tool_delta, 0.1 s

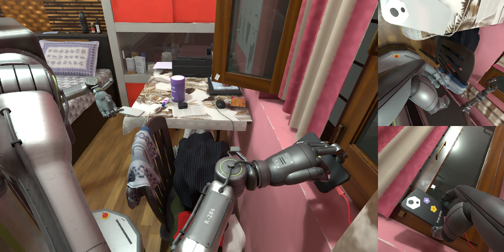R 335 389 389, 83 54 16, 55 -83 -2, 72, tips 18 19 148, 28 108 149, 8 108 149, -12 51 67, -26 50 61. L -405 512 968, 46 -27 -84, -36 -93 11, 38, tips 18 -28 148, 25 -84 149, 4 -83 149, -15 -84 145, -33 -86 130. Camera 1400, 0 55 84, 100 0 0

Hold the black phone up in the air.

R511501490475502497486t504538490i498480499m500482498r500500500l501499500 L500486544494491502499t500500500i500501500m500500500r500500501l500500500
